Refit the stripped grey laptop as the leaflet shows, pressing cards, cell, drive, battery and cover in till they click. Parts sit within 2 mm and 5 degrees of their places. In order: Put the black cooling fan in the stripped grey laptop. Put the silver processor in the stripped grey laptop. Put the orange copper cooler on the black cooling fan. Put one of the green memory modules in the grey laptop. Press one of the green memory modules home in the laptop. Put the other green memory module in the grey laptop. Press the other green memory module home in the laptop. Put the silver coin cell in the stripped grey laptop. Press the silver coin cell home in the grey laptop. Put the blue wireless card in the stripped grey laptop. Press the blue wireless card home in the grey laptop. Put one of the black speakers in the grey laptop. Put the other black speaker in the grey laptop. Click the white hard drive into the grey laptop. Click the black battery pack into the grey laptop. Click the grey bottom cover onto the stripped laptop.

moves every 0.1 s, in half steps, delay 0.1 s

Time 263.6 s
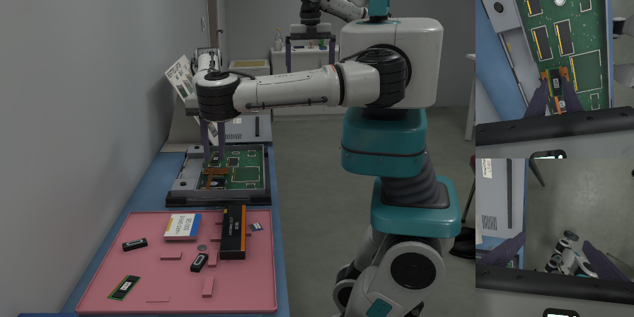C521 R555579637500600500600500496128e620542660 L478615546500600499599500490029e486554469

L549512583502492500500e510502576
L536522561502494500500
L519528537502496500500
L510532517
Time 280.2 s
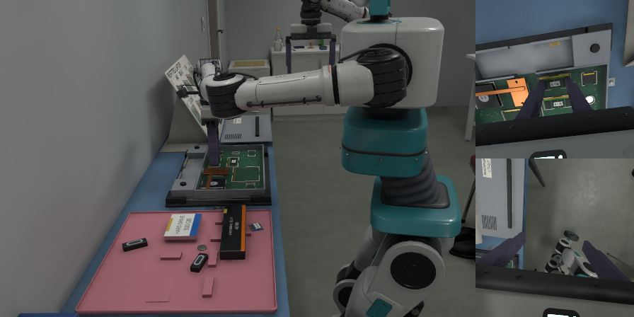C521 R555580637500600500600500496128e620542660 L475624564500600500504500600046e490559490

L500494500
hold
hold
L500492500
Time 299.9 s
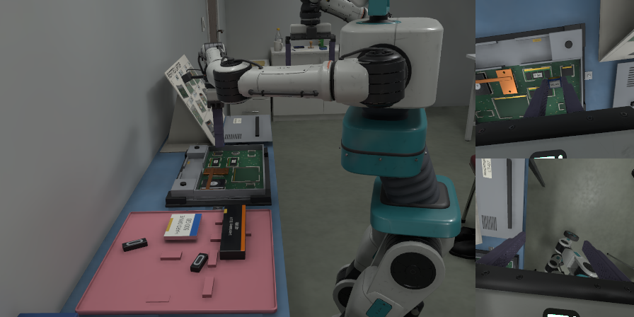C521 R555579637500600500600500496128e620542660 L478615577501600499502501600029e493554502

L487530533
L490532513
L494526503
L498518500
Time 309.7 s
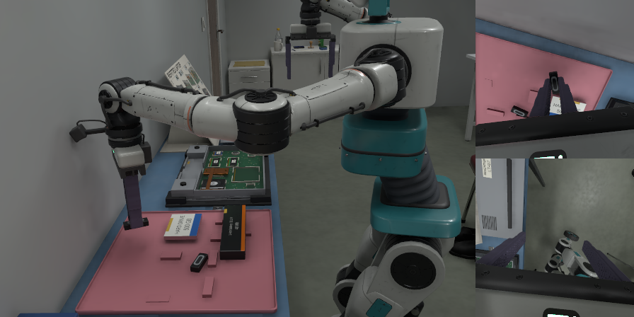C521 R555579637500600500600500496128e620542660 L442615461499600500469500595017e505554420

L559492555500554500500e507494491
L562498561502558498500e505496495
L564500561502562498500e500498500
L566502562500562498500
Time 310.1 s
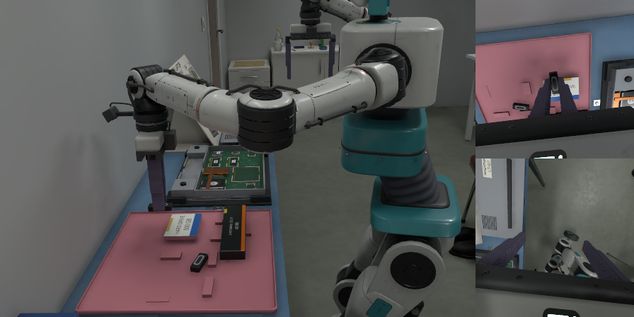C521 R555579637500600500600500496128e620542660 L455613474499600500511500599017e506553418

L566500562500562498500
L564500561500562498500
L564500561500560498500
L566500562500560498500
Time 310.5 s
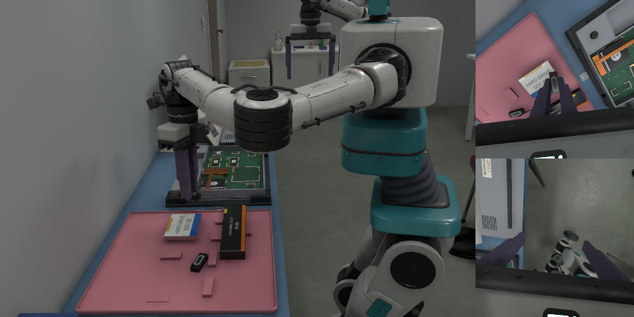C521 R555579637500600500600500496128e620542660 L467614485500600500551500586017e504554420

L566500562500562498500
L566500560500562498500e478498529
L565500559500560500500
L564500561500560500500
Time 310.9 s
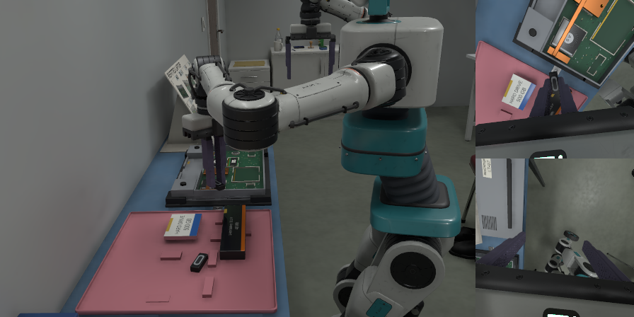C521 R555579637500600500600500496128e620542660 L484614501500600500588500548017e498554429

L563504559500558498500
L557506554500554498500
L547514543502542500500
L534522531502530500500
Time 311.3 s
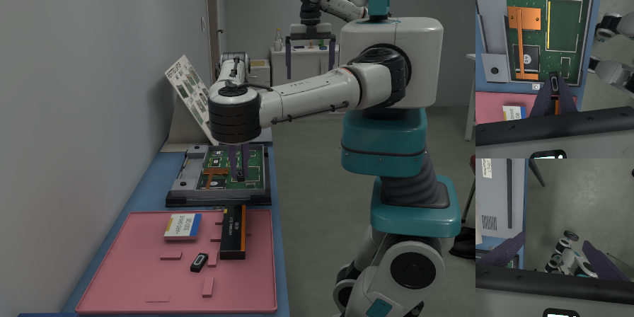C521 R555579637500600500600500496128e620542660 L495614512500600499599500511017e493555438

L518528517500518498500
L507530507
L502526502
L500516500502500502500
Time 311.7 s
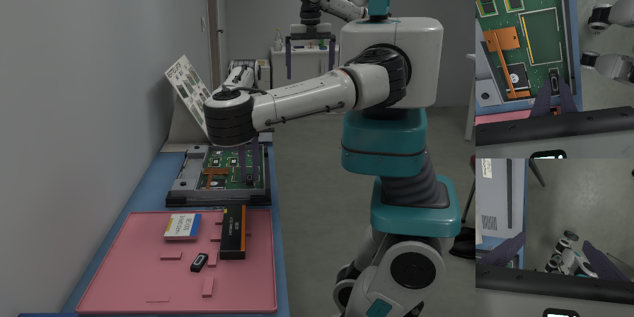C521 R555579637500600500600500496128e620542660 L500620517501600499600499496017e492559442

hold
L500502500500500500500
hold
hold
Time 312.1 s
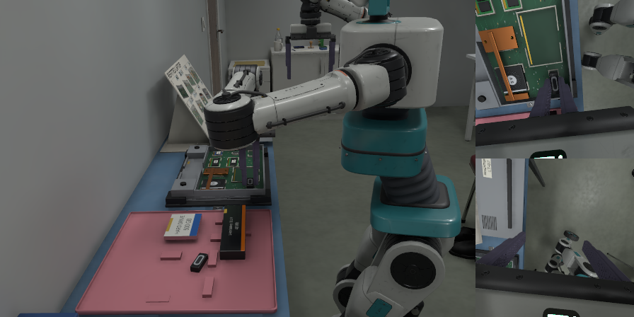C521 R555579637500600500600500496128e620542660 L500622517500600500600500496017e492560442

L500502500
L500504500
L502506500
L502506500
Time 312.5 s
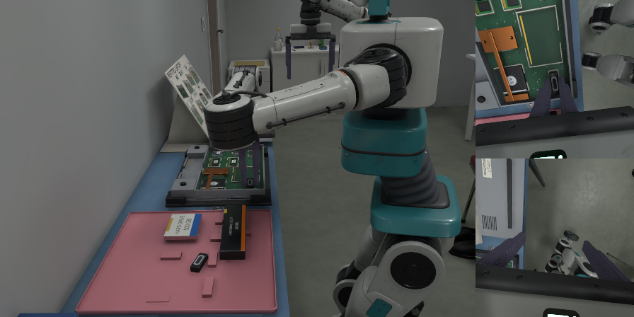C521 R555579637500600500600500496128e620542660 L500623517500600500600500496017e492560442

L500508500
L500508500
hold
L500502500
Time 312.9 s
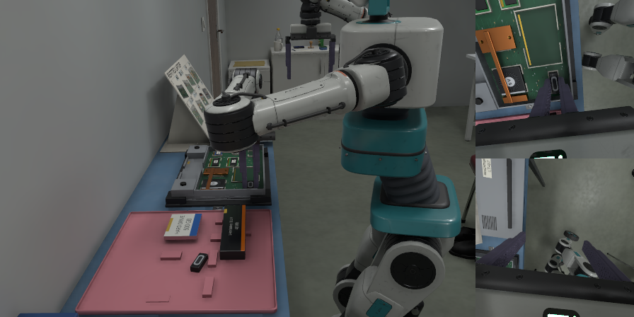C521 R555579637500600500600500496128e620542660 L500624517500600500600500496017e492561442

hold
hold
L500502500500500500510
hold
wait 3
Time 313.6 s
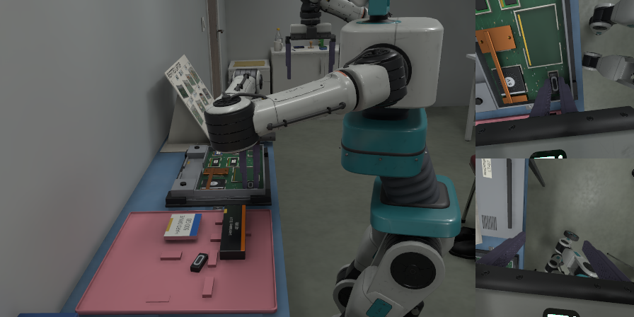C521 R555579637500600500600500496128e620542660 L500624517500600500600500496018e492561442

hold
hold
hold
L500490500
L498480500
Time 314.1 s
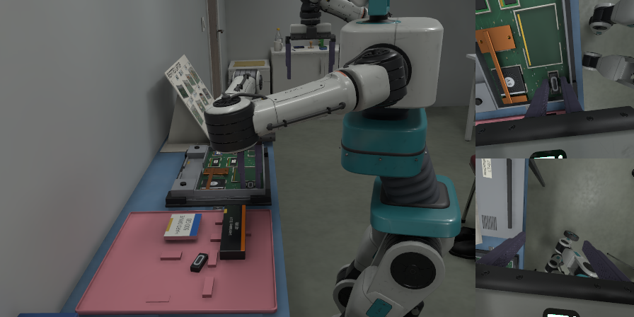C521 R555579637500600500600500496128e620542660 L500625517500600500600500496027e492561442

L495468491
L491462477500502500509
L483466451500506500500e519472448
L476476428500508500500
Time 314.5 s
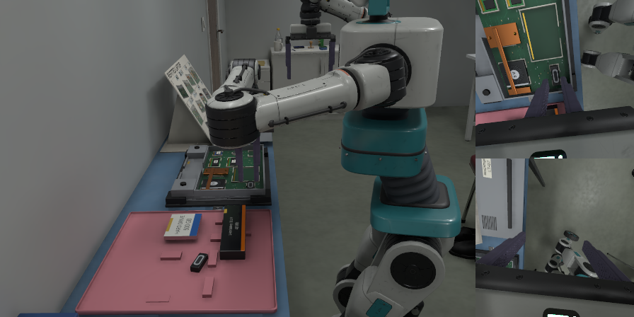C521 R555579637500600500600500496128e620542660 L499617513500600500600500495027e493558440

L468486407500508498500
L462494392498510498500
L461500388498510500500
L461502388500510500500
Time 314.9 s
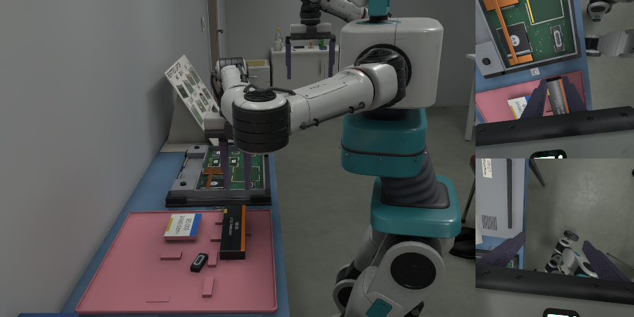C521 R555579637500600500600500496128e620542660 L491615488501600500599499487036e509554416

L459500385500510500500
L459498385498512502500
L459500387498512502500
L461502388498510500500
